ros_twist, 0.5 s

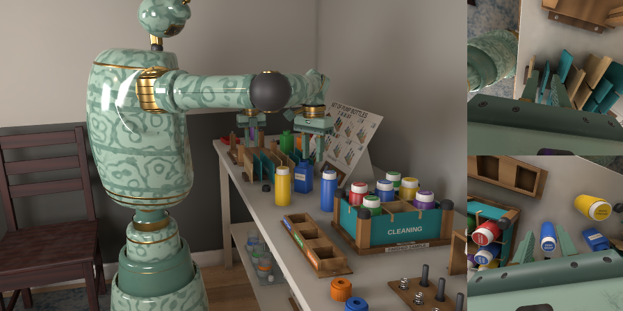R 498 -216 991, 0 0 -100, -50 86 0, 40. L 412 240 928, 0 1 -100, 100 0 0, 24. Base. Camera 79 -1315 1325, 16 95 -27, 98 -17 -4

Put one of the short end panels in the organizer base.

right_twist: {linear: {x: 0.000, y: 0.000, z: 0.000}, angular: {x: 0.00, y: 0.00, z: 0.00}}
right_gripper: {position: 0.040}
left_twist: {linear: {x: 0.013, y: -0.079, z: -0.025}, angular: {x: 0.00, y: 0.00, z: 0.00}}
left_gripper: {position: 0.024}
cmd_vel: {linear: {x: 0.000, y: 0.000}, angular: {z: 0.000}}
